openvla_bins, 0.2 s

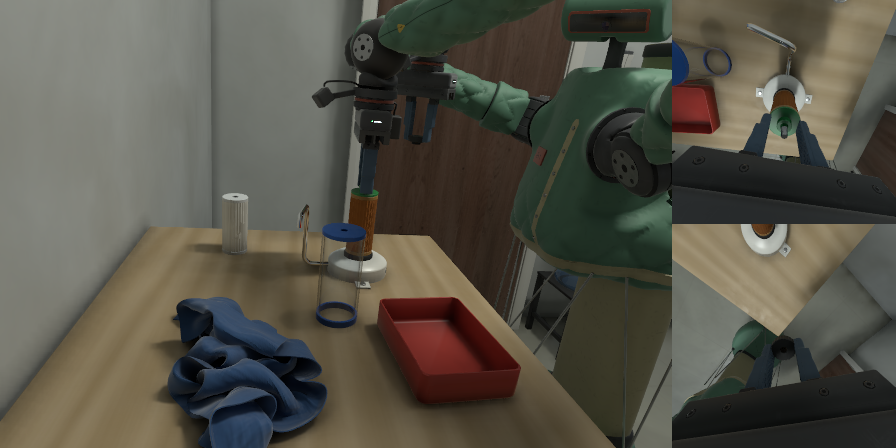R 163 -178 911, -9 94 32, -86 -24 46, 29. L 50 -69 763, -9 94 32, -3 -33 95, 36. Base. Camera 339, 8 -94 -32

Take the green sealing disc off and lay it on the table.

128 128 128 128 128 128 3 128 128 128 128 128 128 0 128 128 128
